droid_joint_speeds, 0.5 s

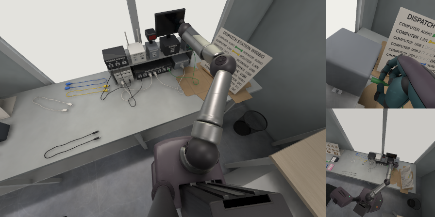R joints 25 71 62 45 -97 73 105, 800 -153 189, 29 6 -95, 21 -98 1, 0, tips 17 36 106, 20 55 108, 7 44 63, -10 43 56, -22 42 51. Torso joints 685. Base. Head -6 61. Camera 8 145 753, 48 -5 -87, -11 -99 0

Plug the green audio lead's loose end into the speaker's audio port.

[-0.08, 0.04, -0.02, -0.15, 0.01, 0.00, -0.06, 1.00, 0.002, 0.005, -0.004, 0.001, -0.006, -0.003, 0.000, 0.002, -0.002, 0.000, 0.000, 0.000, 0.000, 0.000, 0.000, 0.000, 0.000, 0.000, 0.000, 0.00, 0.00]
